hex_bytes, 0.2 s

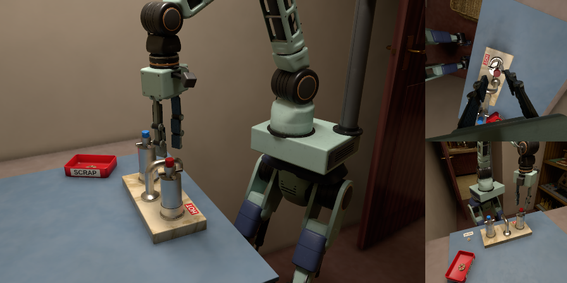R -103 343 808, 0 100 0, -52 0 -85, 46. Base. Camera 581, 0 39 92, 100 0 0

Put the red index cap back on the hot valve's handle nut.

8576F96378088157FD6B0800800800
